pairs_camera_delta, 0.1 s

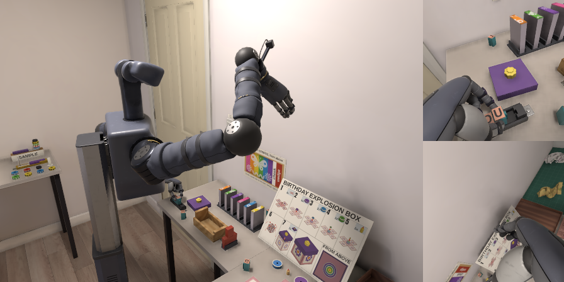R 237 -141 1070, 19 38 91, 78 51 -37, 96, tips 15 -12 123, 21 106 124, 4 106 125, -13 107 122, -28 104 102. L -186 313 1643, 23 97 -4, -82 17 -54, 8, tips 15 -31 124, 16 -63 125, 6 -45 63, -10 -43 56, -22 -42 51. Camera 919, -2 -93 -35

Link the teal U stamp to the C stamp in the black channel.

R: position x=+0 y=+0 z=+0 | L: position x=+0 y=+6 z=+3 rotation rx=+0.0 ry=+0.0 rz=+0.0 grip=-8 thumb thumb_x=+1 thumb_y=-16 thumb_z=-5 index index_x=+3 index_y=+17 index_z=-6 middle middle_x=+0 middle_y=+0 middle_z=+1 ring ring_x=-1 ring_y=+0 ring_z=+0 little little_x=+0 little_y=+0 little_z=+0
